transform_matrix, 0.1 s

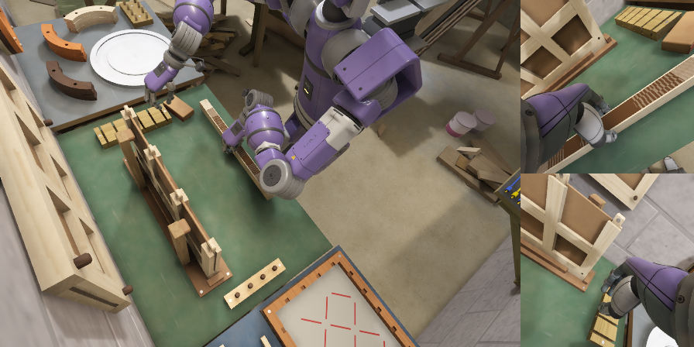R 457 -181 182, 0 0 -100, 98 18 0, 20, tips 15 29 124, 24 64 125, 7 65 125, -10 40 66. L 252 -39 40, -21 -3 -98, -97 -15 21, 26, tips 15 -26 124, 23 -67 125, 6 -67 125, -10 -41 57. Base. Camera 558 517 927, -33 -40 -85, -89 42 15
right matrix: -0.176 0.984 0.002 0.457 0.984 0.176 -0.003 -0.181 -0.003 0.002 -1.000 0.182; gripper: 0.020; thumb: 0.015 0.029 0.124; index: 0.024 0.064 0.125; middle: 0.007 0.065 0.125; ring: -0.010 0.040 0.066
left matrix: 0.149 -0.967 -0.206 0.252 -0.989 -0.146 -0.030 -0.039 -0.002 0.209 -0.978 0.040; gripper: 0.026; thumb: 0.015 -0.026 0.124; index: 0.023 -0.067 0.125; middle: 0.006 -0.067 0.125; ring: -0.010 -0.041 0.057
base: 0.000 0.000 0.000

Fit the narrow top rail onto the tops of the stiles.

right thumb: 0.015 0.030 0.124
left matrix: 0.149 -0.967 -0.208 0.252 -0.989 -0.147 -0.028 -0.039 -0.003 0.210 -0.978 0.059; gripper: 0.011; thumb: 0.021 -0.069 0.103; index: 0.020 -0.043 0.116; middle: 0.005 -0.044 0.115
